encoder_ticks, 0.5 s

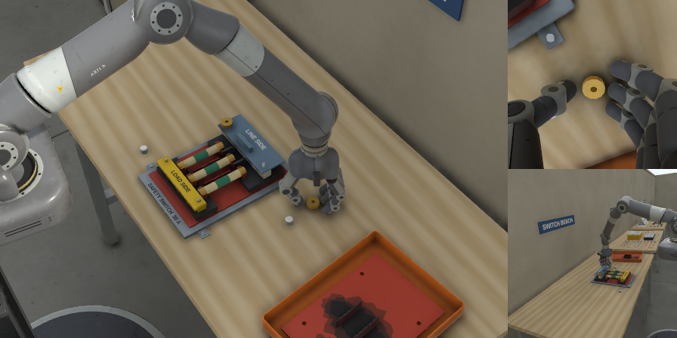R joints -6 63 -23 81 19 48 -21, 681 -102 887, 0 0 -100, 93 -36 0, 39, tips 0 -32 176, 30 30 178, 0 30 178, -30 30 178. Torso joints 909. Base. Camera 136 -1093 2293, 25 61 -75, 91 -42 -4
1982,2769,1788,2974,2260,2599,1806,39,0,-32,176,30,30,178,0,30,178,-30,30,178,909,0,0,2048

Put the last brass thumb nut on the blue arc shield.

1984,2773,1790,2972,2262,2596,1806,23,0,-23,175,30,22,178,0,22,178,-30,22,178,909,0,0,2048
